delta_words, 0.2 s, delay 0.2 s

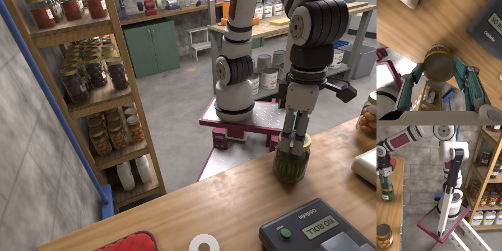R 211 342 407, 0 100 0, -54 0 -84, 67. Camera 1365, -7 57 82, 99 12 0

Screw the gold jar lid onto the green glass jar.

R right 0 ccw 2 open 29
